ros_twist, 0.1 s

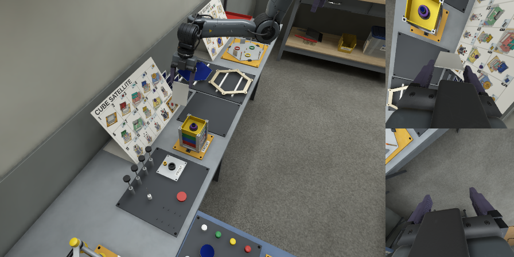R 170 -440 278, 0 0 -100, 0 -100 0, 94. L 257 649 238, -1 22 -98, 86 50 10, 73. Base. Camera -346 1177 862, 46 -46 -76, -70 -71 0

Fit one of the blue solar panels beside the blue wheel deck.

right_twist: {linear: {x: 0.000, y: 0.000, z: 0.000}, angular: {x: 0.00, y: 0.00, z: 0.00}}
right_gripper: {position: 0.094}
left_twist: {linear: {x: -0.123, y: 0.105, z: 0.056}, angular: {x: 0.00, y: -0.38, z: 1.64}}
left_gripper: {position: 0.063}
cmd_vel: {linear: {x: 0.000, y: 0.000}, angular: {z: 0.00}}
